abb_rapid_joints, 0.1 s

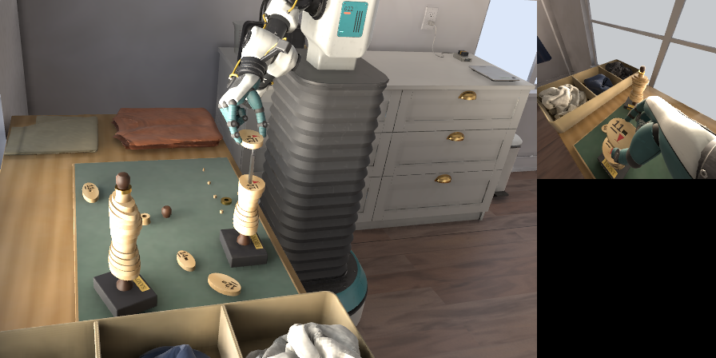R joints 33 32 98 9 -89 73, 574 -464 317, 46 20 -86, 39 -92 -1, 35, tips 16 10 124, 15 76 125, 6 45 63, -10 43 56, -22 42 51. Torso joints 382. Base. Camera 1647 -816 822, -82 31 -47, 30 95 11
MoveAbsJ [32.9,32.2,97.7,8.7,-89.1,73.4], vmax, fine, tool0;
g_MoveTo 35.2;
Set_thumb [16.2,10.2,124.4];
Set_index [14.9,76.1,125.4];
Set_middle [6.5,44.7,62.7];
Set_ring [-9.7,43.1,55.7];
Set_little [-22.1,42.1,50.7];
Set_torso [381.7];
Set_base [0.0,0.0,0.0];

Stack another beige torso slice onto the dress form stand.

MoveAbsJ [35.6,28.8,94.1,5.3,-87.9,71.6], vmax, fine, tool0;
g_MoveTo 19.7;
Set_thumb [18.3,37.2,120.3];
Set_index [18.0,50.1,119.1];
Set_middle [6.5,44.2,63.3];
Set_ring [-9.8,43.3,55.6];
Set_little [-21.6,41.7,50.7];
Set_base [0.1,0.0,0.0];
